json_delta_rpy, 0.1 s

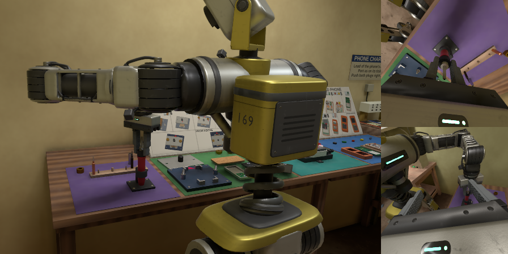R 320 -77 326, -35 91 -23, 92 38 8, 110. L 373 118 126, 0 0 -100, 89 46 0, 27. Base. Camera -528 505 452, 82 -52 -24, -52 -85 5

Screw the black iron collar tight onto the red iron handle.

{"left": {"position": {"x": 0.1, "y": -0.8, "z": 0.0}, "rotation": {"roll": 0.0, "pitch": 0.0, "yaw": 3.3}, "grip": 0.34}}
